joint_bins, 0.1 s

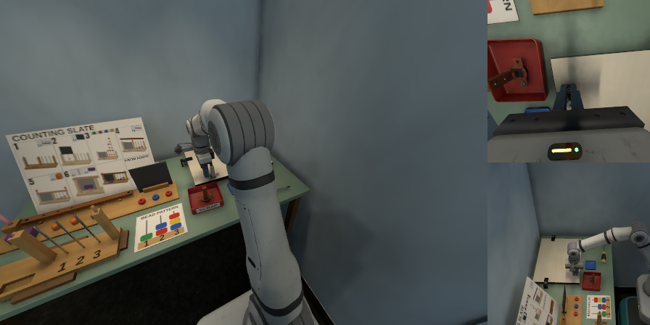R joints -3 21 94 0 65 93, 590 27 50, 0 0 -100, 100 1 0, 7. Torso joints 227. Base. Camera 3 113 515, 74 -34 -58, -42 -91 0

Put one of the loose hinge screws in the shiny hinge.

128 128 128 128 127 128 0 128 128 128 128
